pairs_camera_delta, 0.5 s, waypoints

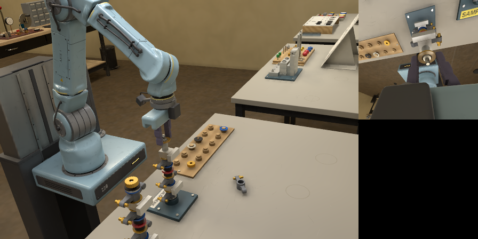R -34 42 924, 9 90 43, -49 41 -76, 33. Base. Camera 666, -9 -90 -43

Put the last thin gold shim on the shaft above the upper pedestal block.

position x=+1 y=+5 z=+3 grip=-10 | base forward=+0 left=+0 turn_left=+0.0
